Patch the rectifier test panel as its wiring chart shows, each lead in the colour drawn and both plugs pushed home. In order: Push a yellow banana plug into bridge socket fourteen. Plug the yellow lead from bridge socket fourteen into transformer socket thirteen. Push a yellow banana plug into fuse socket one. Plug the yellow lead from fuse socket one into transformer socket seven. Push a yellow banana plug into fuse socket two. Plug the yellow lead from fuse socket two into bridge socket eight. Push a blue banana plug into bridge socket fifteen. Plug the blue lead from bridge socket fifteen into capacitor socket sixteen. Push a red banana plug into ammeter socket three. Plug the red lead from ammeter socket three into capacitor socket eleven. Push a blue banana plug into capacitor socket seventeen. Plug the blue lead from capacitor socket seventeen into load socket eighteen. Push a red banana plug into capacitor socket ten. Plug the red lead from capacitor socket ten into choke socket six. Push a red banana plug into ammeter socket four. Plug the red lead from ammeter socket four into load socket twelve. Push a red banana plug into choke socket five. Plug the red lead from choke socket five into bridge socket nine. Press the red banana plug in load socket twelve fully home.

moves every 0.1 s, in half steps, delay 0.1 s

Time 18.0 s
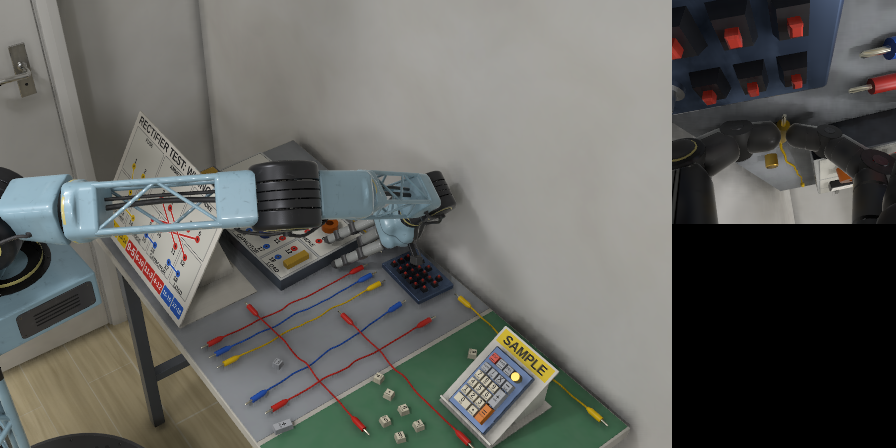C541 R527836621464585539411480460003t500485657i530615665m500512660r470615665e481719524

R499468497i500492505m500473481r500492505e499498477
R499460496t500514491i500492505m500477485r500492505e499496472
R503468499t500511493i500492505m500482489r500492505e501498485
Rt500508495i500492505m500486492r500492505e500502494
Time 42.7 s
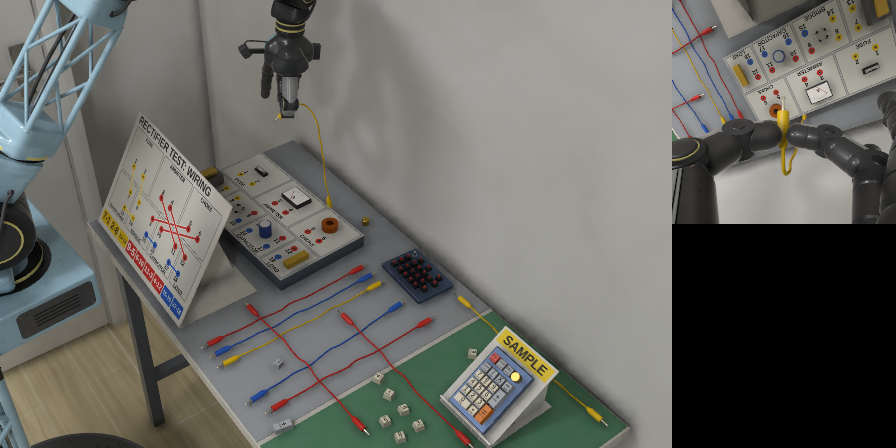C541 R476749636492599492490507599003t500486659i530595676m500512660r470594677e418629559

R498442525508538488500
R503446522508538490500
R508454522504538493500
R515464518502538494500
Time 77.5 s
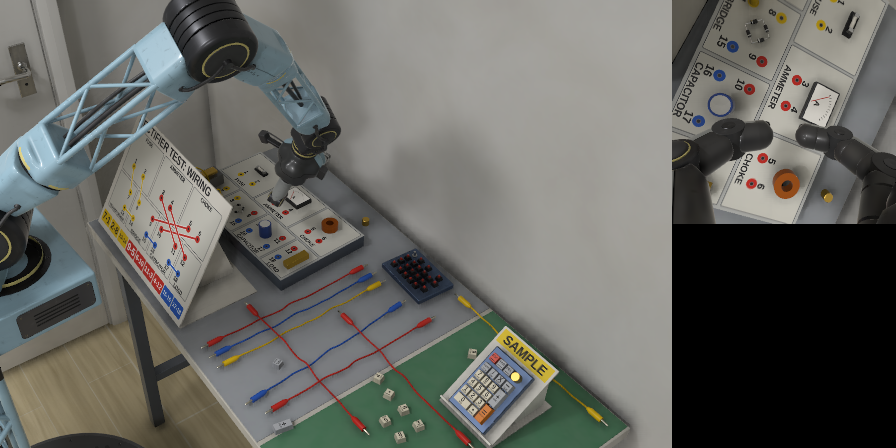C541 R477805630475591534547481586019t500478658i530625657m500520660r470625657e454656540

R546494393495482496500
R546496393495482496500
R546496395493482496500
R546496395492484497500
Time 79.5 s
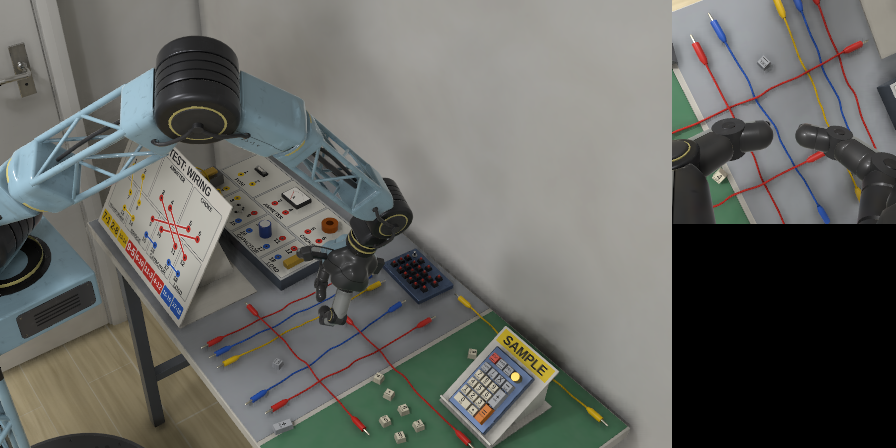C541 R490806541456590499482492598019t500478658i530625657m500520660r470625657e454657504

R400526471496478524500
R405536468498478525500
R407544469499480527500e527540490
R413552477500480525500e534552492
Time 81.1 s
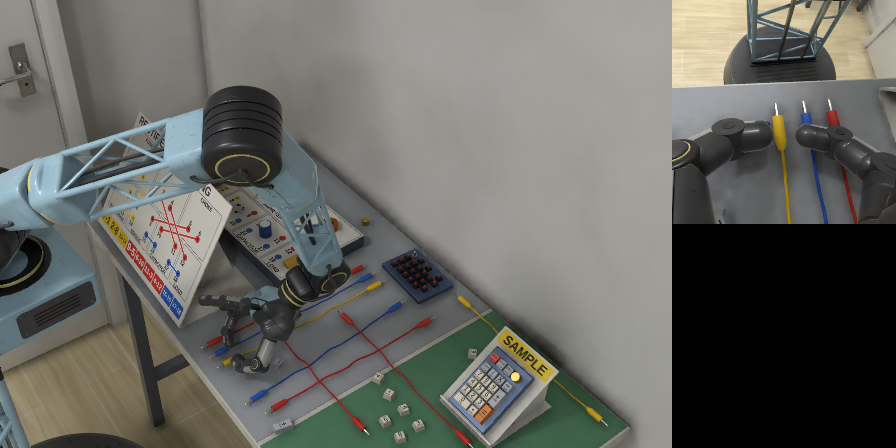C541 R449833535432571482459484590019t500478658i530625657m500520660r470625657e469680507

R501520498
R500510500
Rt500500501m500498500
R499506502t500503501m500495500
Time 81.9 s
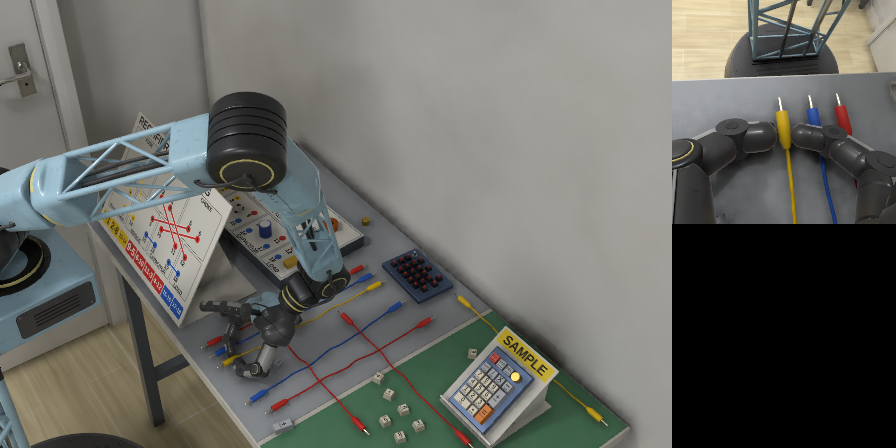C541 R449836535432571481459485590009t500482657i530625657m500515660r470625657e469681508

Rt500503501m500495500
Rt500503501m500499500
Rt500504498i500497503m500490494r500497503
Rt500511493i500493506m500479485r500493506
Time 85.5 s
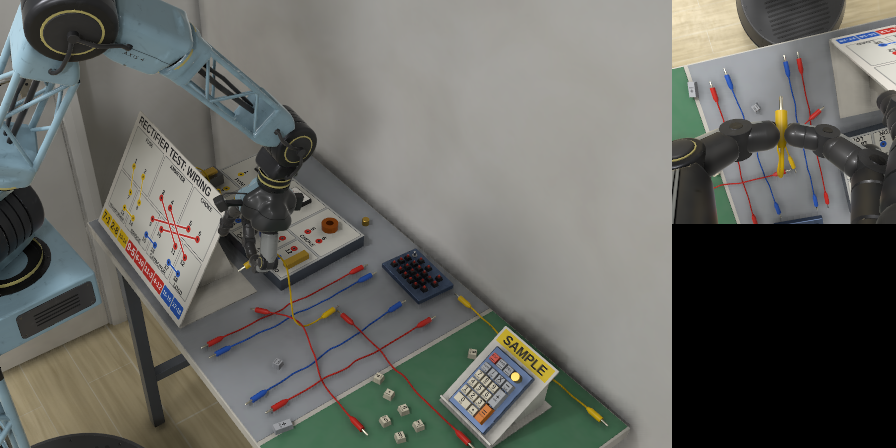C541 R464770546478597494469499595003t500484658i530595676m500511661r470594676e408620507

R529388533504510482500
R527390532503512484500
R527388532503512484500
R524394535503510486500
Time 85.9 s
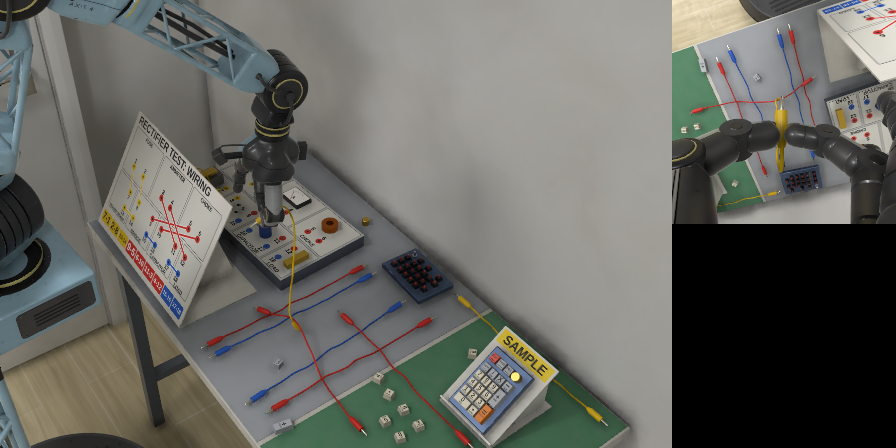C541 R470748553490600497476500597003t500484658i530595676m500511661r470594676e389612516

R524402542504510487500
R518426540503508491500
R511460525
hold
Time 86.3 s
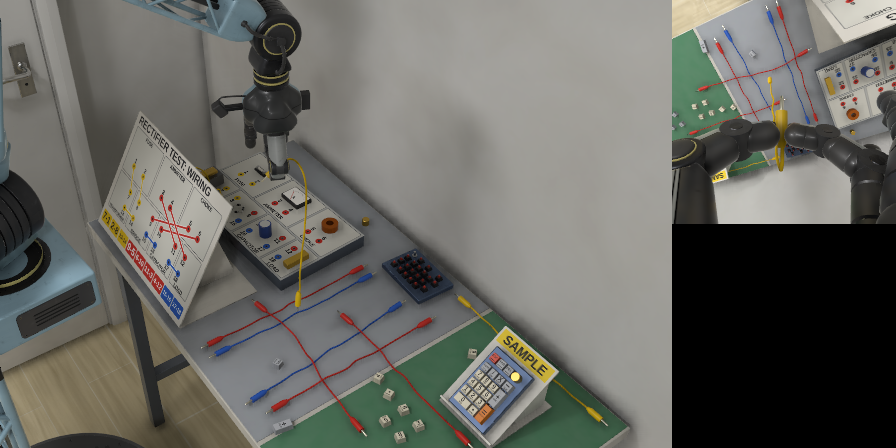C541 R475730561499600500482500598003t500484658i530595676m500511661r470594676e379610521

Rt500517488i500499500m500474481r500499500
Rt500515490i500498501m500477485r500498501
Rt500512492i500495502m500482489r500495502
Rt500509494i500497502m500486492r500497501
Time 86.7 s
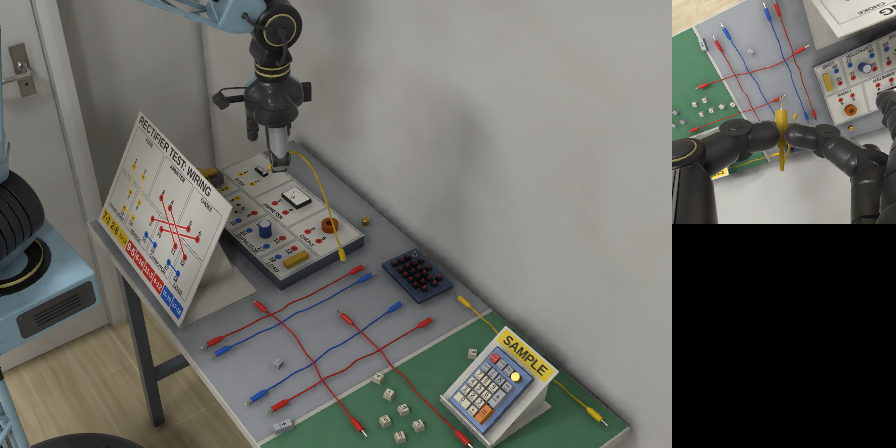C541 R475729561499600500482500598003t500484658i530593677m500511661r470593677e380610521

Ri500499500r500499500
Ri500502499r500502499
hold
Ri500503499r500503499
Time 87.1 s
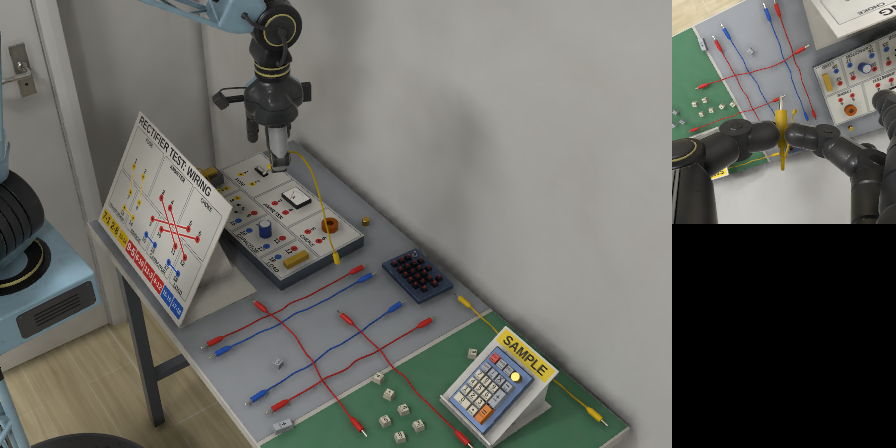C541 R475730561499600500482500598003t500484658i530592677m500511661r470591677e380610521

hold
hold
hold
hold
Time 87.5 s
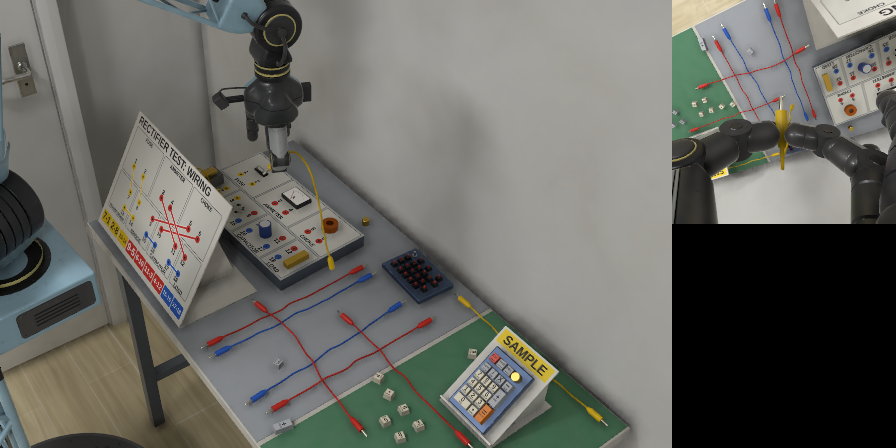C541 R475730561499600500482500598003t500484658i530594677m500511661r470594676e380610521

hold
hold
hold
hold
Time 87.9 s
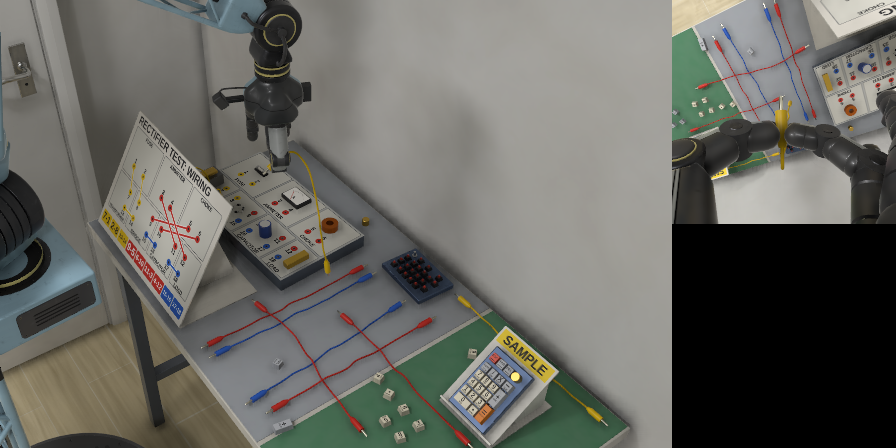C541 R475730561499600500482500598003t500484658i530594677m500511661r470594676e380610521

hold
hold
hold
hold
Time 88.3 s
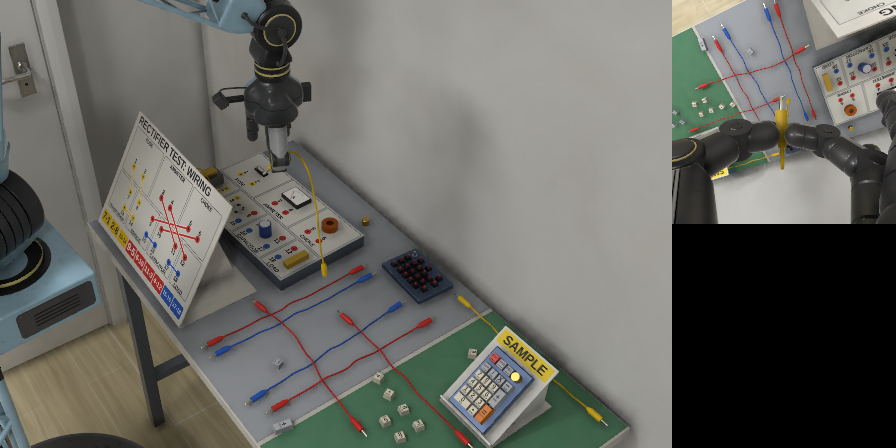C541 R475730561499600500482500598003t500484658i530594677m500511661r470594676e380610521

hold
hold
hold
hold
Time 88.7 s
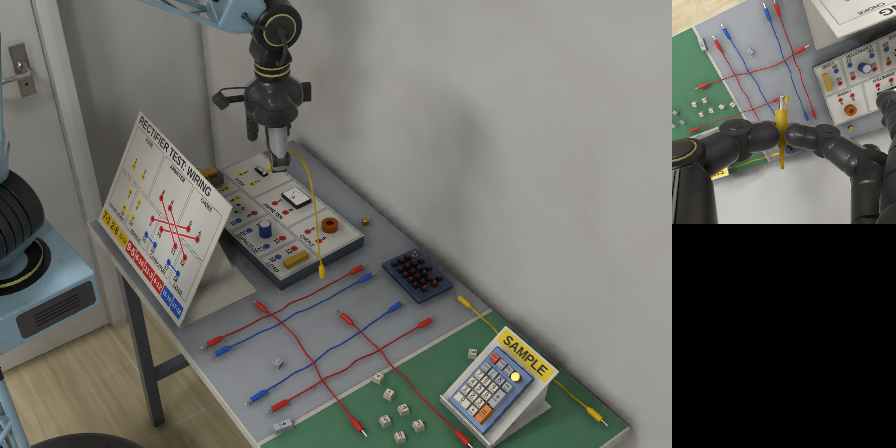C541 R475730561499600500482500598003t500484658i530594677m500511661r470594676e380610521

hold
hold
hold
hold
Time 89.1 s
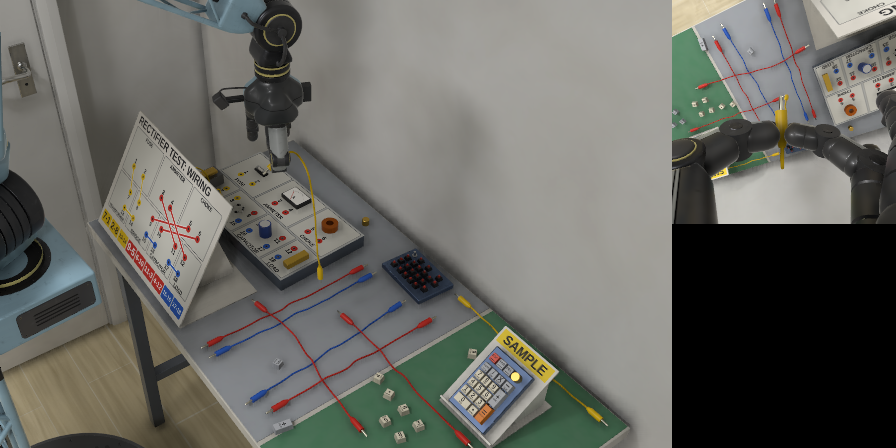C541 R475730561499600500482500598003t500484658i530594677m500511661r470594676e380610521

hold
hold
hold
hold
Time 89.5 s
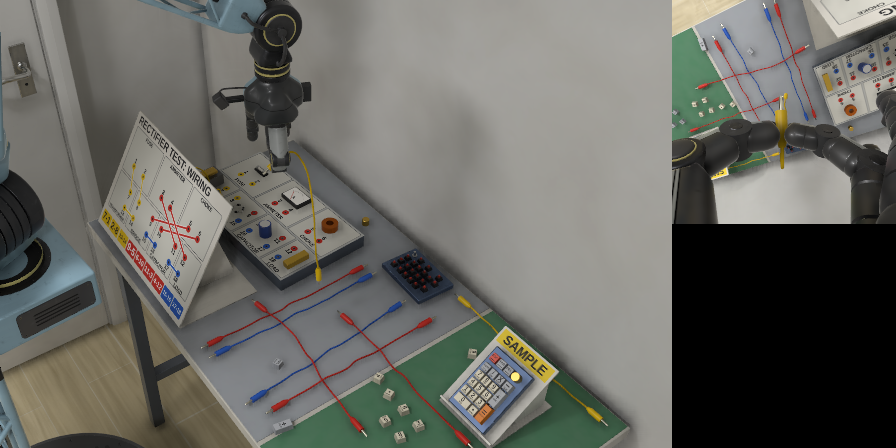C541 R475730561499600500482500598003t500484658i530594677m500511661r470594676e380610521

hold
hold
hold
hold
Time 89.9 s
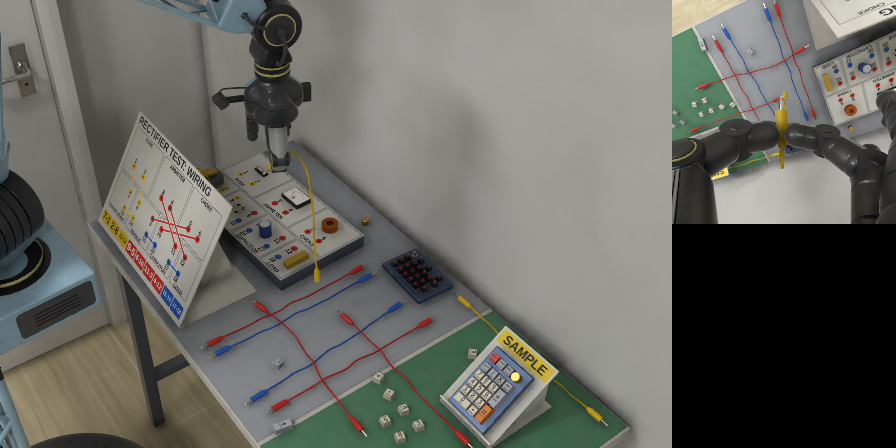C541 R475730561499600500482500598003t500484658i530594677m500511661r470594676e380610521

hold
hold
hold
hold
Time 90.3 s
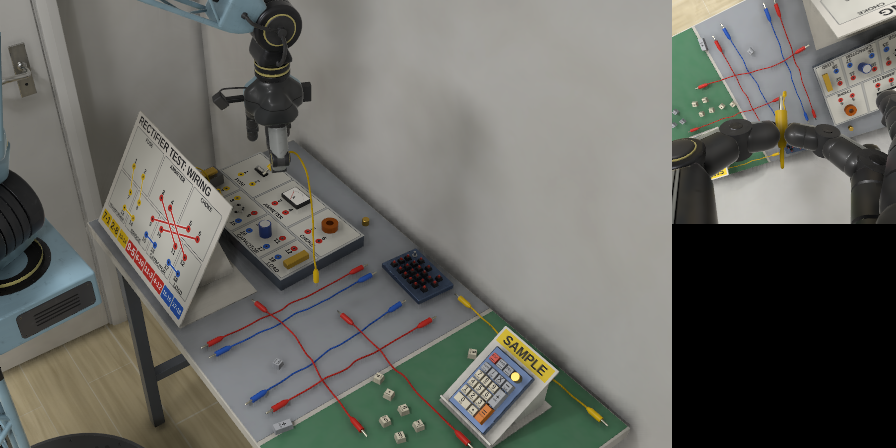C541 R475730561499600500482500598003t500484658i530594677m500511661r470594676e380610521

hold
hold
hold
hold
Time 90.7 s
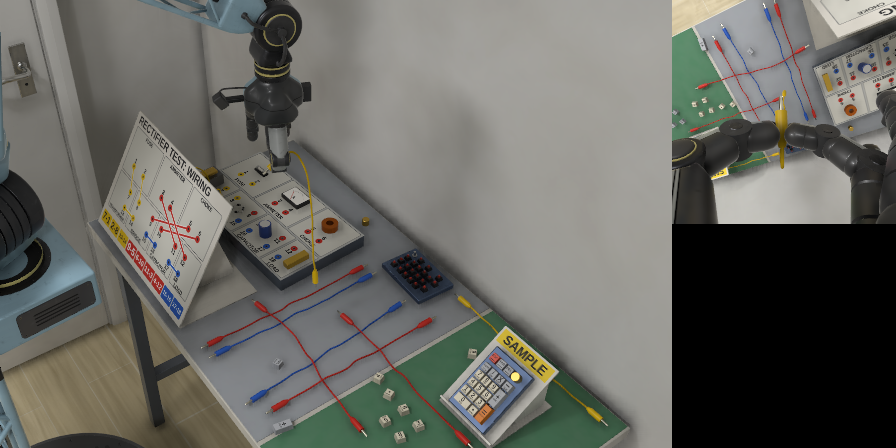C541 R475730561499600500482500598003t500484658i530594677m500511661r470594676e380610521

hold
hold
hold
hold
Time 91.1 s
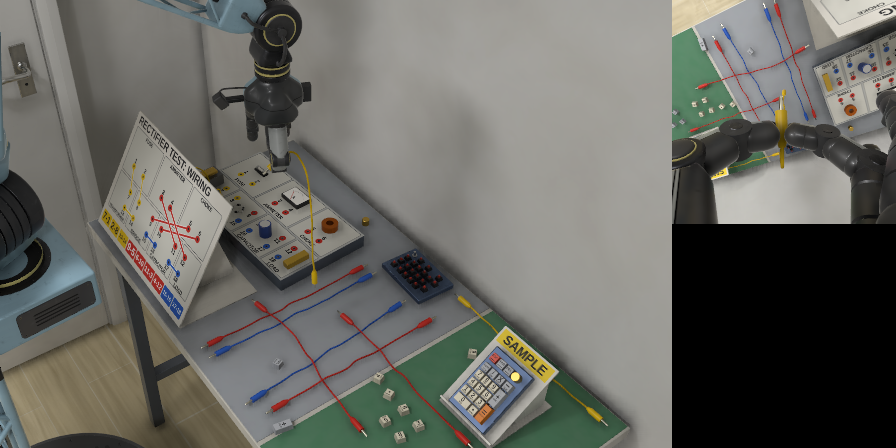C541 R475730561499600500482500598003t500484658i530594677m500511661r470594676e380610521

hold
R499502508
R498502518501502498500
R496506530501504498500
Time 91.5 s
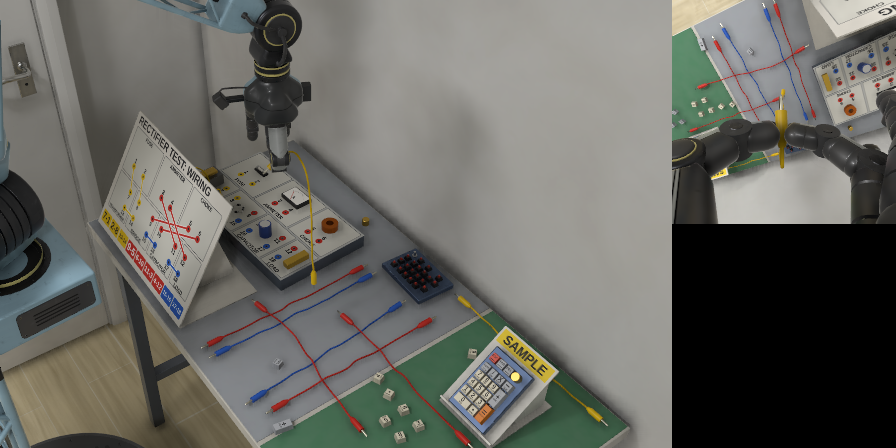C541 R475730563499600500482500598003t500484658i530594677m500511661r470594676e380610521

R493506540501504498500
R493510552501504498500t500510493m500485491r500501500
R494512563501506498500m500487492e527506496
R492514575499508497500m500485491e534508499
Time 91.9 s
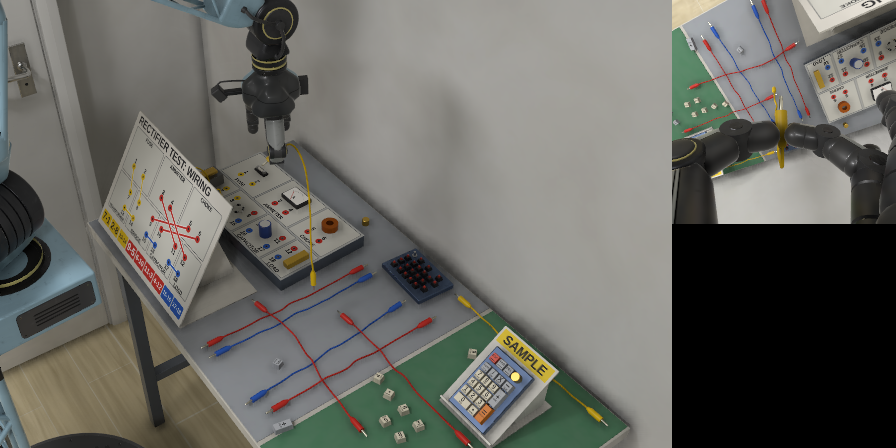C541 R473732573500600500486500599003t500484658i530594677m500511661r470595676e384610522

R491514583499508496500t500512492m500482489e537510504
R487516595501508496500t500514490m500479486
R487518603501508496500t500516489m500477484
R487520607501510496500t500517487m500474481
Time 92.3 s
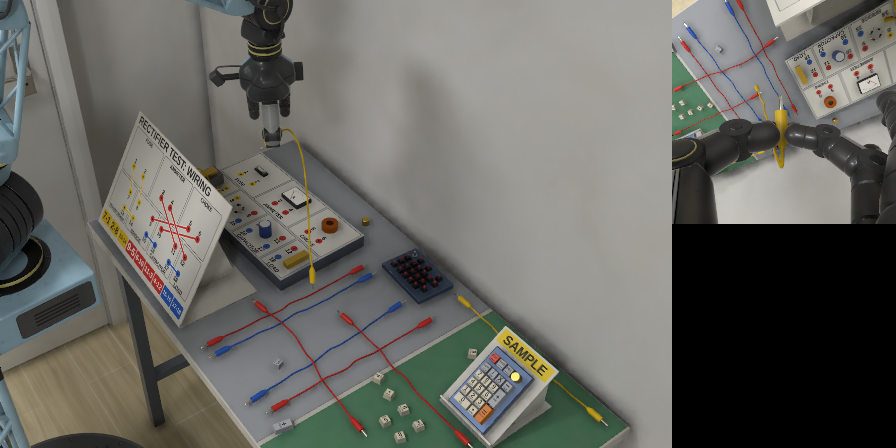C541 R471735591502600499492501600003t500484658i530594677m500511661r470595676e393613523

R486520609502510494500t500519486m500471479
R486518603502510494500
R488516593502508494500
R490516579503506497500
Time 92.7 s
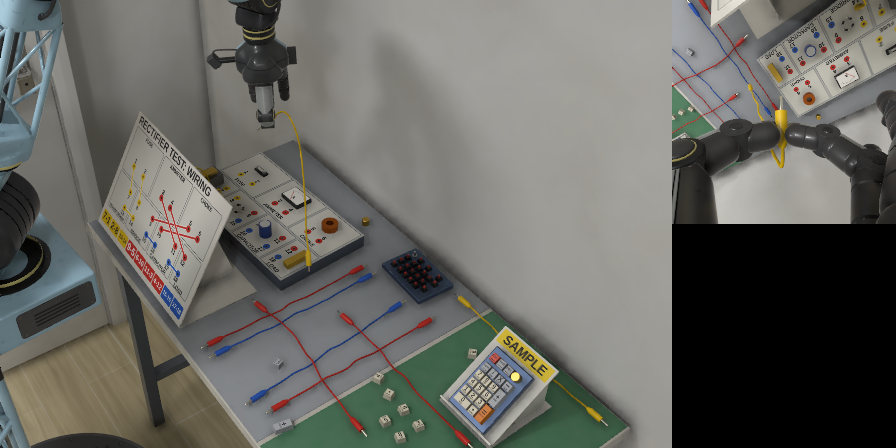C541 R469739611506600498499502600003t500484658i530594676m500511661r470595676e403617531

R490514568503506497500
R492510556
R492508548501504498500
R496506537501504498500t500518487m500473480r500499500
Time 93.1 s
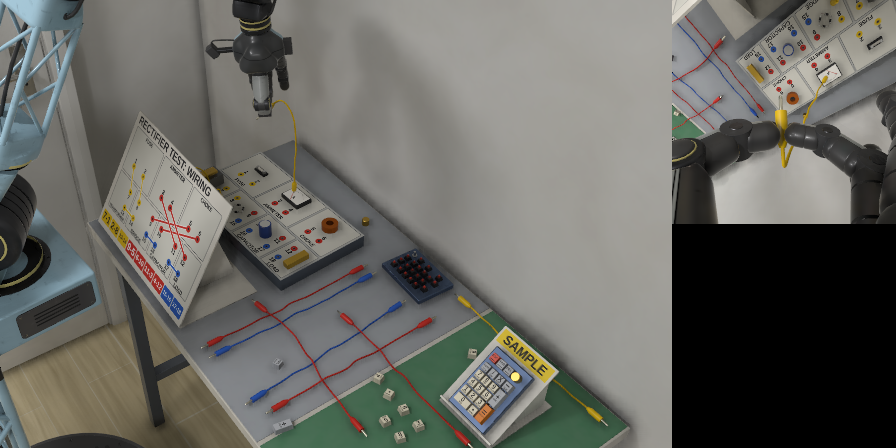C541 R467741624507600499502501600003t500484658i530594677m500511661r470595676e409620537

R498506525t500515490i500497501m500478485r500496501
R499510515501502492500t500511492i500494502m500483489r500494502e503502509
R498516512499502485500t500509494i500496502m500486492r500497501
R498520512498502480500t500510493i500501500m500485491r500501500
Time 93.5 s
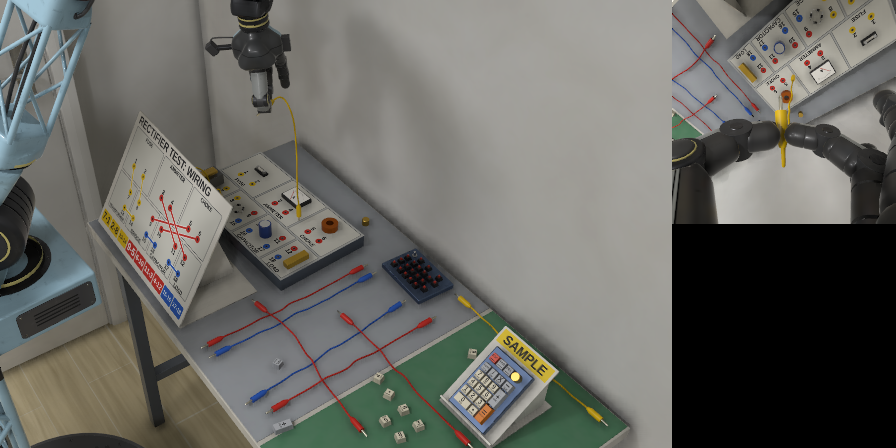C541 R467744628512599498505501600003t500484658i530590678m500511661r470590678e410620540

R496520513498502480500t500512492i500503499m500482489r500503499
R497520516500502481500t500514490m500479486r500503499
R497524520500502481500t500515489i500502499m500476483r500502499
R498526531500502481500t500517488i500502499m500474481
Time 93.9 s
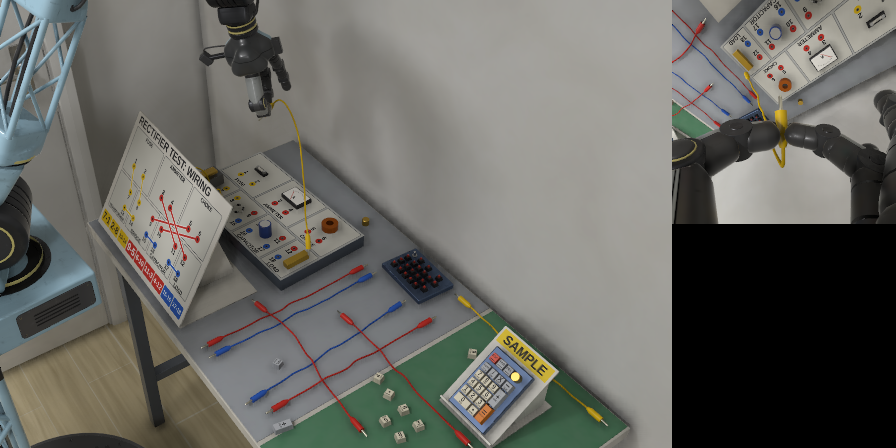C541 R467748631524597497506501600003t500484658i530593677m500511661r470593677e407620545

R496530543498502480500t500519486m500471478
R490534560498502480500r500501500
R483540575498502480500t500521486m500469478
R474542588498502480500
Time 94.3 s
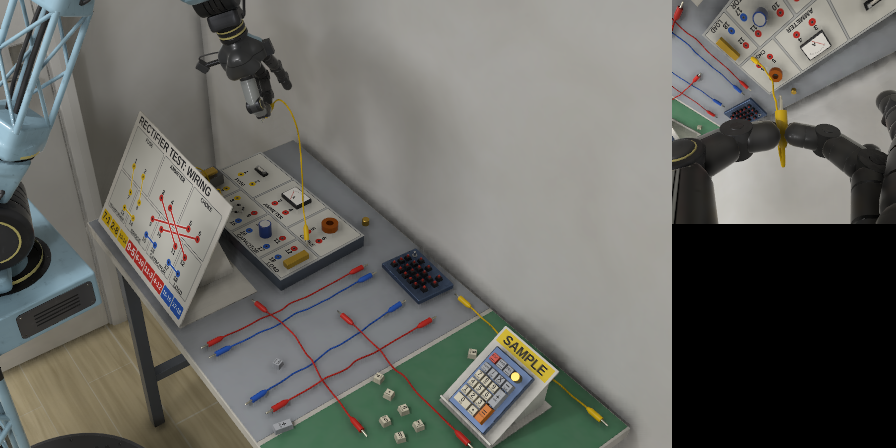C541 R466755642536593495508502600003t500485658i530594677m500511662r470595676e409623556

R468546595498500480500e518540590
R459552596500500481500m500468475
R455560590500502481500
R449566584500502481500
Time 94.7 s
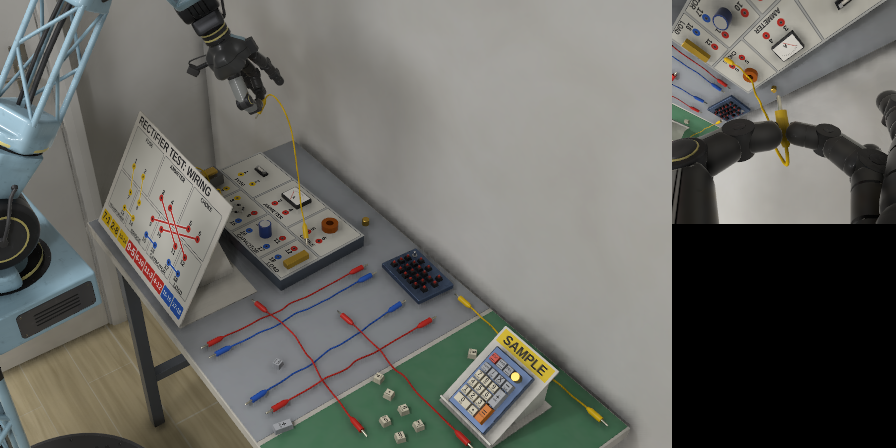C541 R459765660548588494510502599002t500486657i530594676m500512663r470595677e411632575

R445574576500500481500
R449584563500500481500e488562604
R456594550498502480500e489570602
R463602542499502478500e487576601
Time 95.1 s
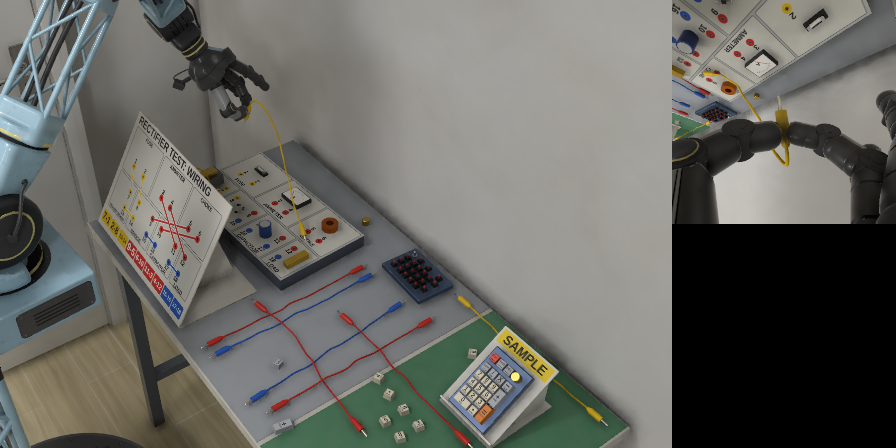C541 R449781673558581492512501599002t500486657i530594676m500512663r470595677e409644596

R467608535501500479500
R470608526500500481500
R477602520501500485500t500518487m500467474
R485590514499500489500
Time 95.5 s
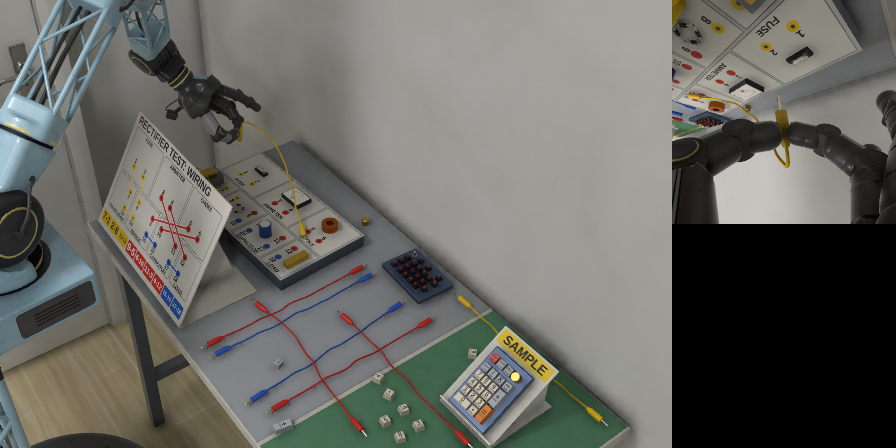C541 R444802679568573491513500599002t500486657i530594676m500512663r470595677e405660614

R491578508500500494500e499564548
R495568503501500496500
R500558500t500517488m500468475r500499500
R499536497t500514491i500497501m500473480r500496501
